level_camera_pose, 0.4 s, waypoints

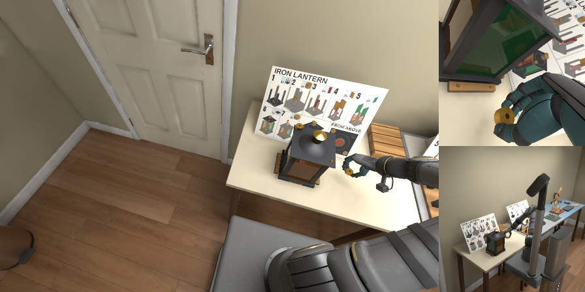R 473 653 329, 0 100 0, -41 0 91, 18, tips 13 24 104, 20 55 105, 5 54 105. Base. Head 16 56. Camera 748, 0 83 56, 100 0 0
R618663332500600500459500591018t500500500i500500500m500500500 B500500500 E500500

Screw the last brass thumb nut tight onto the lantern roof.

R605639331500600500432500573004t501515496i499491498m500492497
